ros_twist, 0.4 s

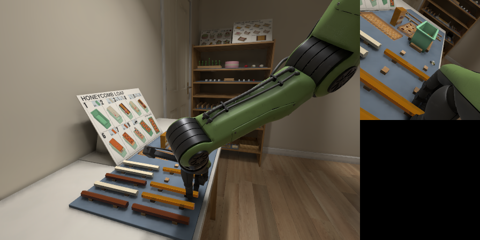R 238 -492 27, -1 -5 -100, -66 -75 4, 11, tips 15 33 125, 24 59 126, 6 58 127, -10 40 66. Base. Camera 422 -135 330, -38 -89 -25, -92 39 -1

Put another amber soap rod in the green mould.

twist: {linear: {x: -0.001, y: 0.001, z: 0.015}, angular: {x: -0.02, y: 0.01, z: 0.00}}
gripper: {position: 0.000}
thumb: {thumb_x: 0.003, thumb_y: 0.028, thumb_z: -0.009}
index: {index_x: -0.002, index_y: -0.009, index_z: -0.003}
middle: {middle_x: 0.000, middle_y: -0.009, middle_z: -0.006}
ring: {ring_x: 0.000, ring_y: 0.000, ring_z: -0.008}
cmd_vel: {linear: {x: 0.000, y: 0.000}, angular: {z: 0.000}}
